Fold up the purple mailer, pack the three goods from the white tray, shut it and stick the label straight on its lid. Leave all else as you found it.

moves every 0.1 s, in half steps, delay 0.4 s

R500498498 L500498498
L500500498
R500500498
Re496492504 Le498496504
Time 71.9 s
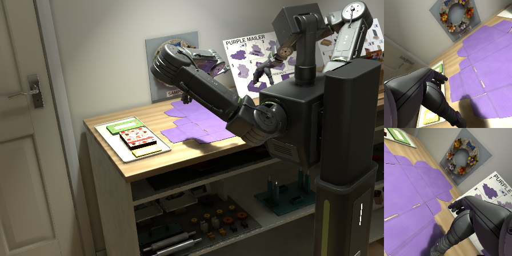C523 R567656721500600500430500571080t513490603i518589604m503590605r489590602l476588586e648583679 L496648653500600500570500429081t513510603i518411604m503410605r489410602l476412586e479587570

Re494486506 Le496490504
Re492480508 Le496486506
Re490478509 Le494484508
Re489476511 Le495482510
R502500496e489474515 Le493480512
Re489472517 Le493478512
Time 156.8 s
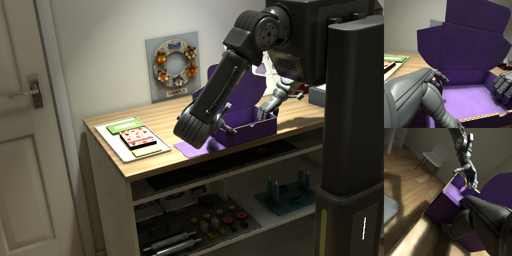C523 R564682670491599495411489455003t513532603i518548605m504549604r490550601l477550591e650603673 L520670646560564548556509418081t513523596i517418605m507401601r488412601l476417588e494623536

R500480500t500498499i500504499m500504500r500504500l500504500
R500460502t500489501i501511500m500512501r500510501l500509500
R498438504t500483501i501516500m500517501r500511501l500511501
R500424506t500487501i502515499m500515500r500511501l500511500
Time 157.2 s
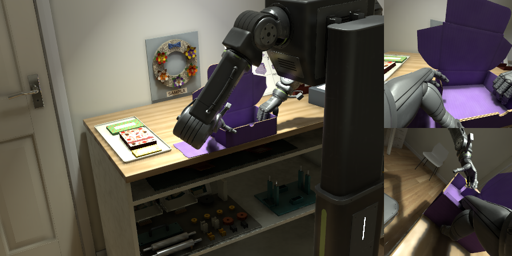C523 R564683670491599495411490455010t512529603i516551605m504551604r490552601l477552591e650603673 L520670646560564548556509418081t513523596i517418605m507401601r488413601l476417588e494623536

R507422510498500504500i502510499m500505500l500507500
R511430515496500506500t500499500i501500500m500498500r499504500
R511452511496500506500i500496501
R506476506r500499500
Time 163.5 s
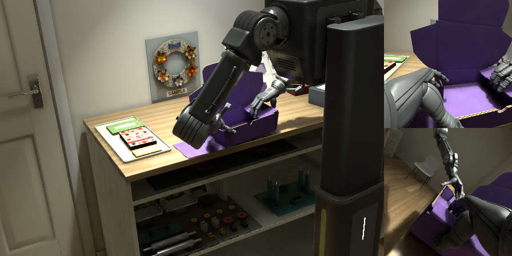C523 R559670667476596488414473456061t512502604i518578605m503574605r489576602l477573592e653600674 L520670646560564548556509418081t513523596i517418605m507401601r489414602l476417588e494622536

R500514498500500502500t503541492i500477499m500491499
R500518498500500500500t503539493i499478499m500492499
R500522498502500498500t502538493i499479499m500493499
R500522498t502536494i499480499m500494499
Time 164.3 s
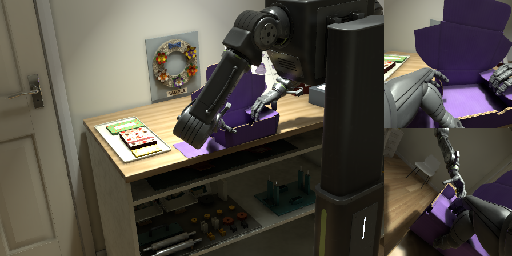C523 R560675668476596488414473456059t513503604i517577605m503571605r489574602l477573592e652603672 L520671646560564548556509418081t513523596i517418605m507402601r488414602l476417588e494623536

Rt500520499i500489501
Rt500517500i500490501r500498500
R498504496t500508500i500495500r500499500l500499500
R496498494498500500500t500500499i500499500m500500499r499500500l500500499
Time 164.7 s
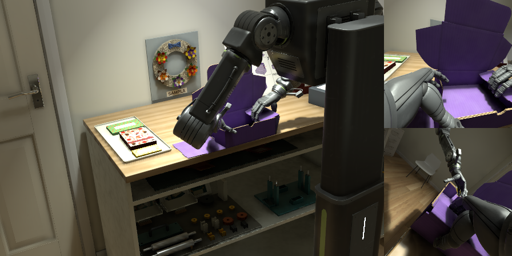C523 R560676668476597489414474456058t513503604i518577605m503571605r489574602l477574591e651603672 L520671646560564548556509417081t513523596i517418605m507402601r488414602l476417588e494622536

R494494492496500502500t500499500i500501500m500501499r500501500l500501500
R492492492496500504500i500501500m500502499r500502500l500500501 L500500498
R492488492496500506500t500500501i500502500m500503500r500502500l500503500
R492486492494500508500t500499500i500503500m500504500r500503500l501501500
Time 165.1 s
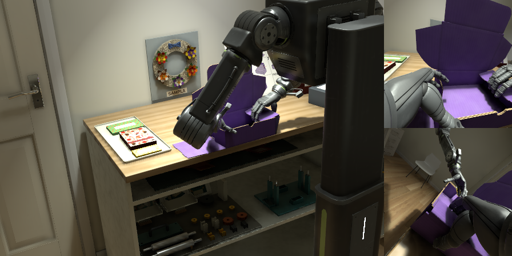C523 R560676668476596489414474456061t513501604i518579605m503572606r490575602l477574591e651603672 L520671646560564548556509417081t513523596i517418605m507402601r488414602l476417588e494623536

R494482494493500512500t500495500i499505501m500512500r500508500l500507497
R494482494491500517500t500494499i499508499m500512500r500509500l499509496
R496480496491500520500i500505499m500508500r500507500l499507497
R498480496489500523500i501500500l499504498
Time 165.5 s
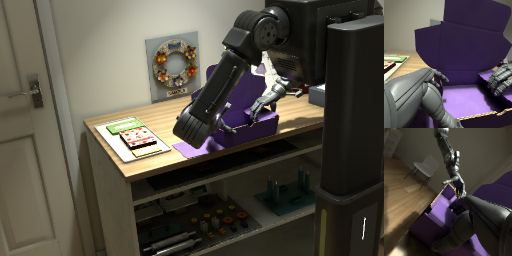C523 R558674667473595486415469457069t513496604i518582605m503575605r489577602l478577591e652604671 L520670646560564548556509417081t512523596i517418605m507402601r488414602l476417588e494622536

R500480498489500525500i500499500e511518479
R502482500489500525500t500502500
R504482502487500525500t500504501
R506484502487500525500t499506501
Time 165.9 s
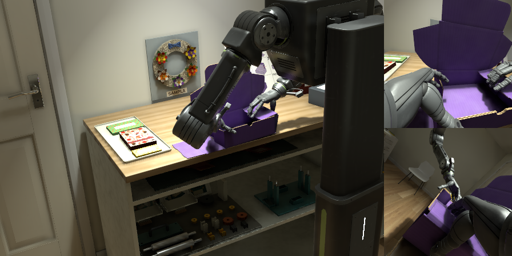C523 R557671666463591481419458459080t513490603i518586605m503586605r489586602l477585588e654607668 L519670646560564548556509417081t512523596i517418605m507402601r488414602l476417588e494622536

R508484502487500527500t499507502
R510484501485500527500t499509502e504534466
R508488502489500523500
Rt500507501
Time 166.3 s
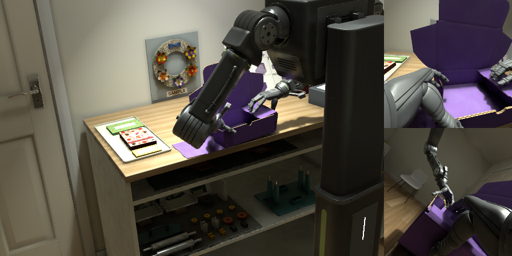C523 R557668666450583475426444462080t513489603i517583606m503586605r489586602l477584588e656611664 L520670646560564548556509417081t512523596i517418605m507401601r488414602l476417588e494622536

R500498498496500506500
Rt500504501
hold
hold
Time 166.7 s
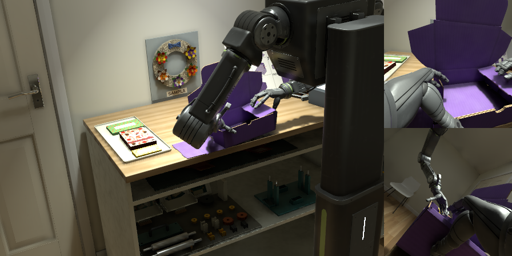C523 R559665667440574470434433466079t512493603i517582606m503586605r489586602l477584588e657615660 L520670646560564548556509417081t512523596i517418605m506401601r489414602l476417588e494622536

R498504496502500498500 L502502500i500499500l500499500
R498508496504500494500 L502502502500502500500t500500499i500493498m498500499r501495498l500494497
R498510496504500492500 Lt500501499i500484493m498497497r501487495l500490494
R498510496504500492500 L502500502502500500500t500501499i500480491m498495496r501482492l499484488
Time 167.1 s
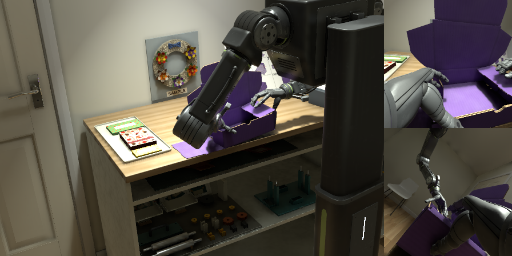C523 R558665667439573469435432467079t513492603i517583606m503586605r489586602l477584588e656615659 L520670646560564548556509417081t512523596i517418605m506401601r489415602l476417588e494622536

R498510498504500492500 L502500502i500485492m497496497r501484492
R498510498504500492500 Lt500501499m498497497r501489493
R500510496504500492500 Ll500497497
R500510496504500494500
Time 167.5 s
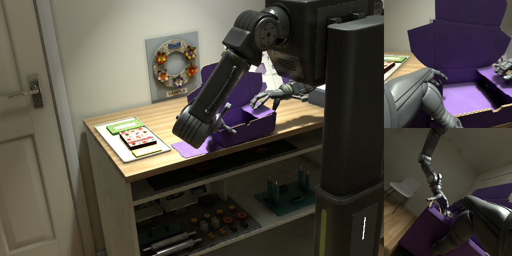C523 R558667667442576470432435466077t512494604i517583606m503586605r489586602l477584588e656615660 L520671647560564547555509417081t512525595i517404600m505398598r489403598l476407583e493622536

R500506498504500496500 Lm499500500r501499499
Lr501500500
R500500498 Lm499500501r501501501
Lr501502501
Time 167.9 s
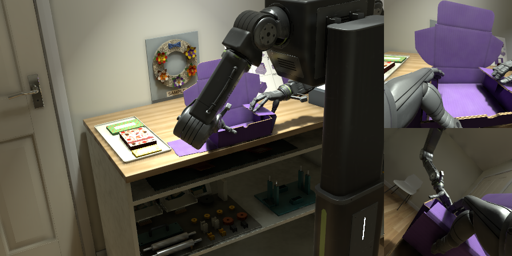C523 R558669667445579472429439465076t513495604i517583606m503586605r489586602l477584588e655615661 L520671647560564548556510417081t513526594i517396595m504395595r489392591l476400576e494623536

Rt501502500 Lm500501501r501503502
Lr501503502
Lr501503502
Rt500501500 Lr500503502
Rt500502501m501498500l500499501 Li500502501m499502501l500502501
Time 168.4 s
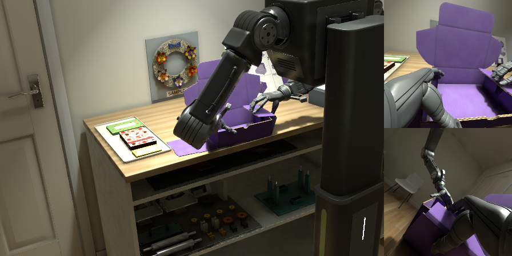C523 R558669667446580473429440464076t513495604i517583606m503586605r489586602l477584588e655615661 L520671647560564548556510417081t513526594i517396595m503395596r490392591l476400576e494623536

R502498498500508502500t499503501i500497499m501493500r500494500l500496502 Lt500495504i500508505m499507505r500507505l501506506
R504498498498516502500i500492499m500488500r500489500l500495502 Lt500489507i500513508m499512508r500512508l500511509
R506498500498518504500t499501500m500495500r500489500l500497501 Lt500491506i500512508m500513508r500513508l500511508
R506500500498512504500i500497499m500495500r500496500l500497501 Lt500503498i500512506m500513505r500513506
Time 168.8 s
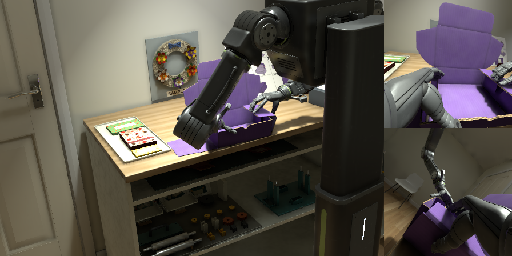C523 R558669667446580473429440464076t513496604i517583606m503585605r489586602l477584588e655615661 L520671647560564548556510417081t513526594i517397595m504396596r490395592l476400576e494623536

R508502500498504506500t501503500i500499500m500499500r500496500l500496502 L502488500t500503497i500502500m500501499r500508503l500503502
R508502502t501510502i500497501m500497500r500496500l500494502 L502474500t500499500i500501500m500498499
R508502502498500504500t500510501i500496501m500497500r500495500l500494501 L502454500t500491504i500502501m500501500r500504500l500502501
R506502502t500508501i500496500m500496500 L504438500t500500501i501500500m500498500r500501500l500501500
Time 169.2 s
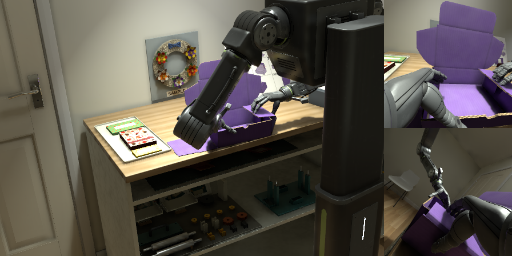C523 R558669667443578477427438471068t512496604i517576605m503577605r489575602l477579590e658615658 L520671647560564548556510417081t512519599i517410604m504409605r490408601l476412586e494623536

R506504500t500505500i500496500 L508444502500506504500t500499501i500503500m500504501r500504500l500502501
R504504500m500496500r500499500l500499500e499508490 L508464506500512508500t500495503l500499500
R502504498502500496500i500496500r500498500e500506492 L507484512499524514500i500502500
R500506498504500494500t500503500m500495500 L507494516497538522500t500495502m500504501
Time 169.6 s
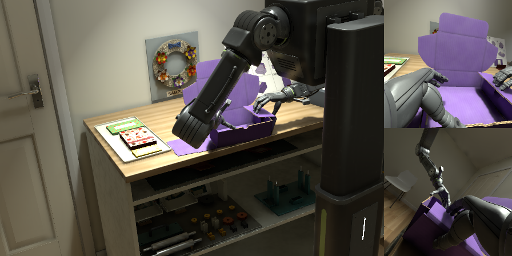C523 R559670667440577476429436472060t513502605i517574606m503575605r489571603l477572592e659616657 L520664647560564548556509417081t512517600i517414605m504410604r490414602l476415587e493621535

R500504498504500494500 L505496520496552532500t500495502m500505501l500503501
Rt500504500i500497500m500496500r500499500 L501496518496552532500t500495502m500504500l500502501
Rt500503500 L499496510497536522500
Lt500489503i500504501m500501500
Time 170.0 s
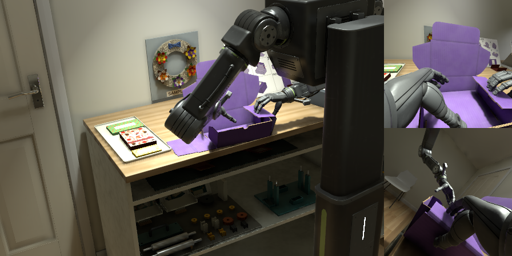C523 R560670667441577477428437471058t513504605i517574605m503575605r489570603l477571592e659617656 L522660649561569540544513411081t512512602i518417605m504413605r490416602l476414587e485616541

R502504498 Lt501476503i500511502m500504501
Rr500499500 Lt500498500i500499500m499500500
Lt500507498m500499500r500499500
R502500500500500500500 Lt500511498r500499500
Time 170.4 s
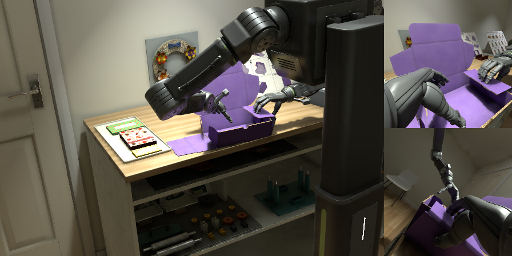C523 R560670667442578477428438471057t513505605i517574605m503576605r490571603l477571592e659617656 L522660651558578525521516403076t512506605i518417606m504417605r490416602l477418589e474605552

Lt500505499r500499500
Lr500501500
R500500498 Lr500501500
hold
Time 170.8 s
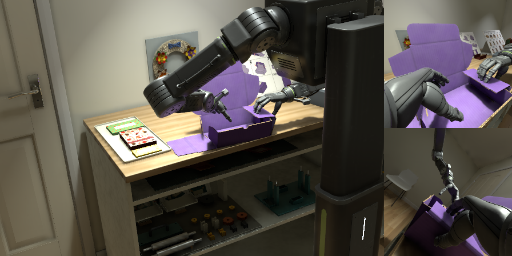C523 R560670667442578477428438471057t513505605i517574605m503576605r489571603l477571592e659617656 L522660650558578525520516403074t513503605i518417606m503417605r490416602l477418589e474604552

L502500500500502502500
R500502498500500496500t500503500m500497500 L500500502500512508500
R500504498 L500498506499524514500
L503498512497542526500e462420586
Rm500496500 L505496516498556534500e464394614
L499496520496566544500e478402613
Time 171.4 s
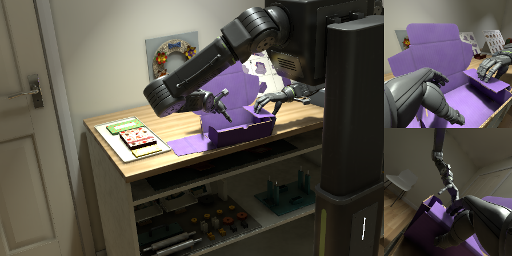C523 R560670667442578477428438471057t513505605i517574605m503575605r489570603l477571592e659617656 L522660651557579524518516403075t513504605i518417606m504417605r490416602l477417589e474604553

L499494520499574548500
L505494520499578548500
L511494517500580544500
L511494517502574540500
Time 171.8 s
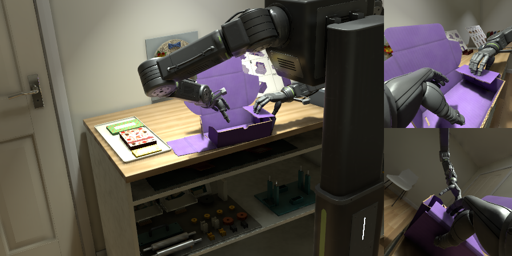C523 R559670667443579477427438471057t513505605i517574605m503576605r490571603l477571592e659617657 L522660653547588507487515402075t513504605i518417606m504417605r490417602l477417589e468589570

L511496515506566534500
L511502513509556528500
L509514510511548519500e520508535
L508536508513540513500e522520529
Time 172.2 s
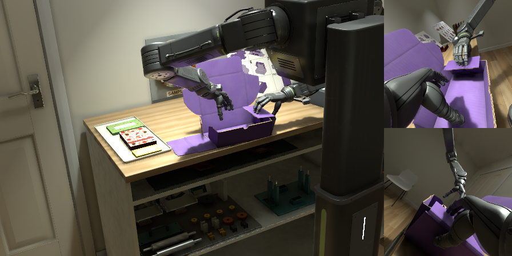C523 R559670667443579477427438471057t513506605i517574605m503576605r490571603l477571592e659617657 L522660656521597492442505419075t513504605i518417606m504417605r490417602l477417589e470586582

L508564508513536509500
L508582506512530507500
L506586504510524507500
L504578502508516506500
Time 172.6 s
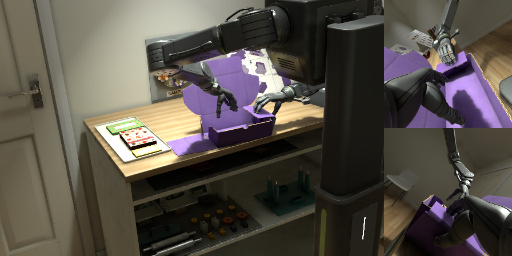C523 R560670667443578477427438471057t513506605i517574605m503576605r489571603l477571592e659617656 L523662658505600494420500440075t513504605i518417606m504417605r490417602l477417589e474587588

L504562500
L502548500
Rt501502500 L502538498
L502530498
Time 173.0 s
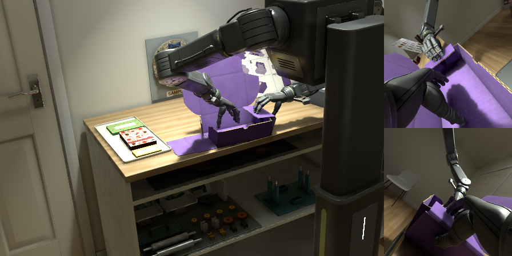C523 R560670667442578477427438471057t513506605i517574605m503576605r489571603l477571592e659617656 L524676659500600499411500454075t513504605i518417606m504417605r490417602l477417589e480596591

L502520498
L500514498
hold
Rt500502500 Lm499499501
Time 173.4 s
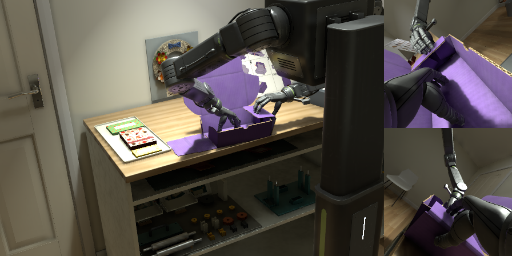C523 R560670667442578477427438471057t513506605i517574605m503576605r489571603l477571592e659617656 L524684660500600500411500455075t513504605i518417606m504417605r490417602l477417589e483602591

hold
hold
R494502496504500492500
R490502497505502486500
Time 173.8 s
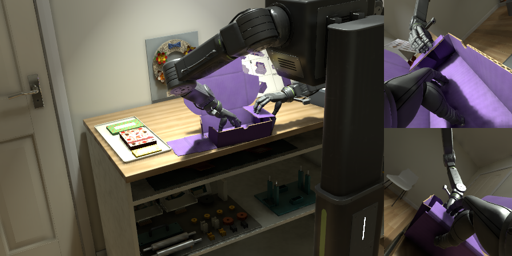C523 R560670667442579477427438471057t513506605i517574605m503576605r489571603l477571592e659617657 L524685660501600501411501455075t512505605i518417606m504417604r490417602l477417589e484602591

R486500495507502482500 Lm498498502
R486502495507502482500
R484502493507500482500
R484502493507500480500
R482504493507500480500t501505500i500495500m501494500l500499500
R482504493509500480500l500497500
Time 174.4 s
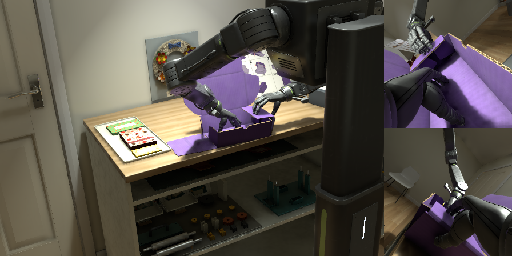C523 R558670667448583480423444470056t513505605i517574605m503575605r489571603l477571592e658614659 L524684660501600501411501455075t512505605i518417606m504417605r490417602l477417589e484602591

R484504493509500480500 Lt501499500m498497501
R486504493507500482500
R490506495505500484500t500506500i500497500m500496499
R494508496505500486500e479478525 Lt501499500
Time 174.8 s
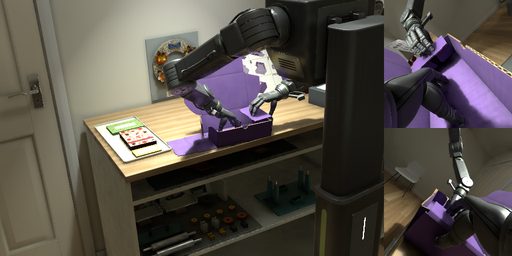C523 R556670666458589483417455468056t513505605i517573605m503575605r490570603l477571592e656611664 L524684660501600501411502455075t512505605i518417606m504418605r490417602l477417589e484603591

R496512498505500488500t500507500 Lm498497501
R498516498505500488500t501506500
R498520498503500490500 Lm498497501
R498526498501500490500t500505500i500495500
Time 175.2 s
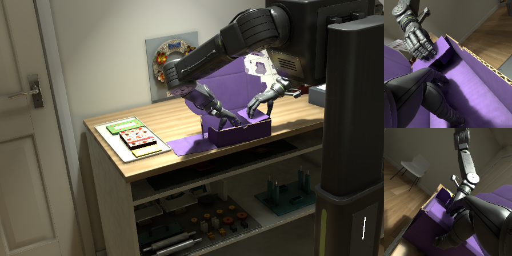C523 R554671665467594487413465466056t513504605i517572605m504574605r490570603l477568592e653607669 L524684660501600501411502455075t512505604i518417606m504417605r490417602l477417589e484602591

Rt500504500i500496500r500499500 Lt502499500m499496501
Rt500503500
Rt500502500i500497500m500496501r500499500
R500526500502498492500t500501501
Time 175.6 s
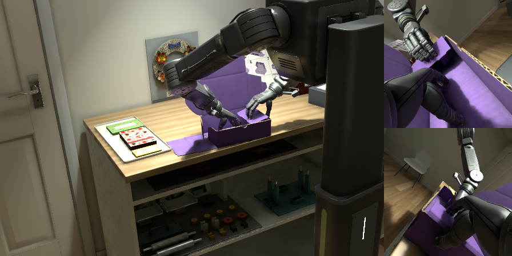C523 R553671665471595490411470466057t513505605i517573605m504575604r490571602l477568592e651605671 L524684659501600501411502455075t512505604i518417606m503417605r490417602l477417589e484603591

Rt500500501i500498501
Rt500501500 Lt501499501
R500522500500500494500t500507500i500495501m500495502 Lm500495502
R502514500498500498500
R504506500496500504500
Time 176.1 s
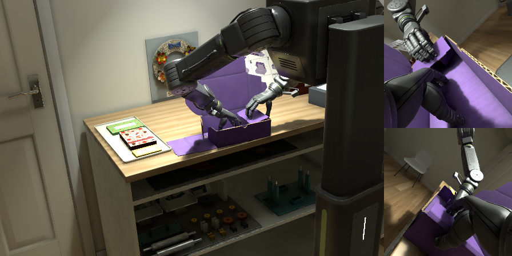C523 R553671665471595490411470465058t513503605i517573604m504575603r490571602l477568592e651605671 L524684659501600502411502455075t513505604i518417606m503417605r490417602l477417589e484603591

R504500500494500508500 Lt501500500m500494501
R506496500493500512500r500499500
R506492502491500517500 Lt500501500m499495500
R508488502491500522500t501507500r500499500 L500512498t499501500
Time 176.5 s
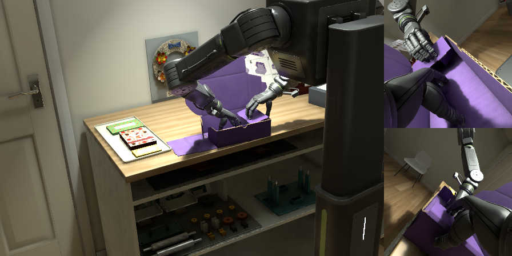C523 R553671665470595489412468465057t513504605i517573605m504575604r489571602l477568592e652606670 L524684659501600502411502455074t513504605i518417606m503417606r490417602l477417589e484603591

R506488502489500527500t501508500i500497500m500497500l499499500
R506488502489500529500i500497500m500497500r500499500l499498500 Lm498494500
R508490502488500531500i500497500l500497500 Lt498501500
R506492502489500529500t500499500i500506500m500505500r500505500l500507500
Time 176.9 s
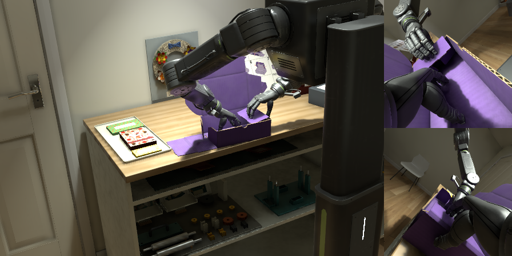C523 R554670665462591485415459467053t512505605i517570605m504571606r490570602l477568592e655610666 L524684660501600501411502455075t514504605i518417606m504417606r490417602l477417589e483602591

Lt498501499
R500498500
Lm498494501
Rt500502500
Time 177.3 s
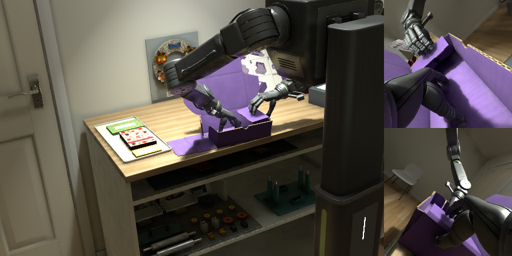C523 R555668665448583479423444470049t513506605i517567605m504568606r490569602l477566592e657615659 L524684660501600501411502455075t513504605i518417606m504417605r490417602l477417589e484602591

R500500500t500503500 L500500500500500500500
Rt500503499 Lm497494501
Rt500504499
hold
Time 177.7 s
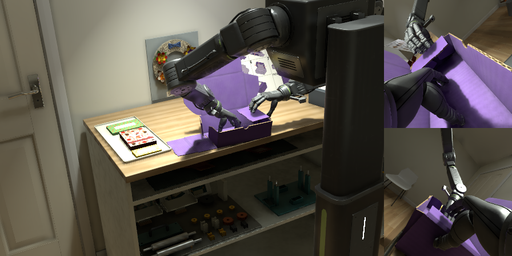C523 R555668665443579478426439471058t512503605i517573605m504574606r490574602l477574592e657617657 L524684660501600501411502455075t513505604i518417606m504417605r490417602l477417589e484602591

Rt501504500 Lm500499499
hold
R500498496 L500508494498500504500m501500499
R498498496500500502500t500504501 L500512494496500504500m502501500
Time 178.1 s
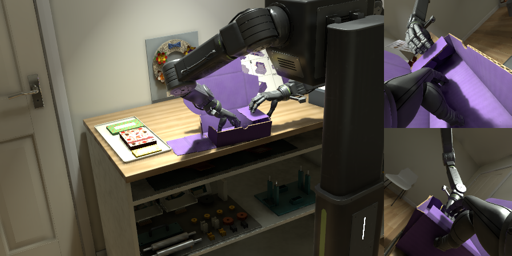C523 R555668666443579478426439471057t512504604i517574605m504574606r490574602l477574592e658617657 L524684660502600502411502455078t511505604i518417606m501413606r490417602l477417589e483602591

Lt501499501m502502501
Lm502503501
Lt502498501m502504501
hold
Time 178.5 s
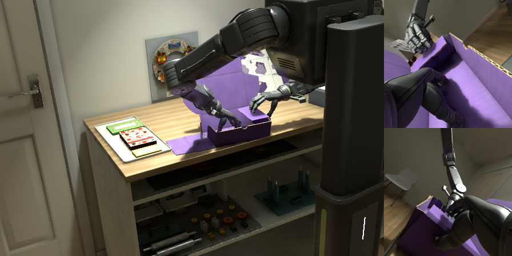C523 R555668666443579478426439471057t513504604i517574605m504574606r490574602l477574592e658617657 L524685660501600501411501455079t511506604i518416606m502413605r490417602l477417589e484602591

Rt500505500 Lm502505501
Lm503504502r500498500l500498499
R500500498500502500500t499505500 Lt502505499i500492498m503498502r500493500l500495497
R504504502500506498500 L500508494t502513494i500485493m503491498r500487496l500489493
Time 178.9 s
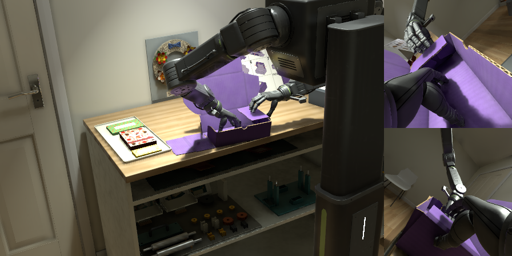C523 R555668665442579478427438471056t513504605i517574605m504574606r490574602l477574592e657617657 L524685660501600501411501455078t512506605i518417606m502413604r490417602l477417589e484602591

R504506502 Lt502519490i500481489m503484494r500486494l499485489
R504506502502504498500 Lt504524483i500482487m504476486r500482489l498484487
R504504500502502496500t499502500 Lt499516487m503480486r500488492l497487487
R504504500 Lt498507493i500492493m499488490r500492494l498492491
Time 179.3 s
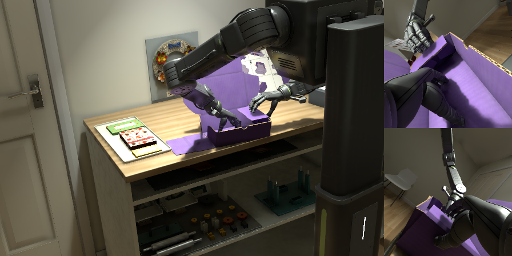C523 R555668666442579478426438472056t513505605i517574605m504574606r490574602l477574592e658617657 L524685660501600501411501455081t513507604i518412605m503413604r490412602l477415587e484602591

R502506498502500494500t500499500 L496486500500502500500m497498497r500494495
R500508498504500492500t500498500 L488466503500506500500m497502501r500496496
R500506496504500492500t500497500 L484436501500504498500
R500504498 L484410497496496498500
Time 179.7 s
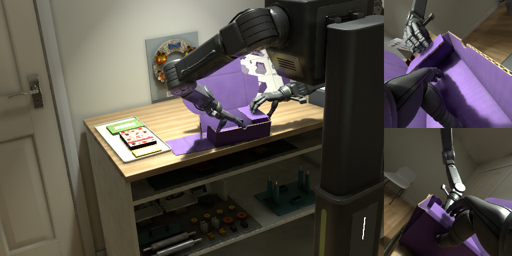C523 R556669666444580480425440473052t512508605i517574605m504574606r490574602l477574592e659616657 L524686659500600500411500455081t515531589i518392591m506389591r489394592l475397573e484603591

L484392493492482494500e451430481
L483386487485466491500
Rm499498500 L481408485481456487500
Ri500499500 L481444485481452485500
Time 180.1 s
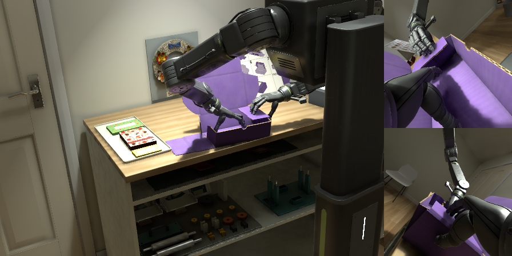C523 R556670666447582481422443473055t512506605i517574605m504575605r490574602l477574592e659615658 L522679660500600500410500457081t513532589i518390590m503389591r489389588l474396571e480598590

L481478487481452483500
L479494487483450481500
Rm500497500 L477500487485448477500
Ri501499500 L477500485487444473500e486502461
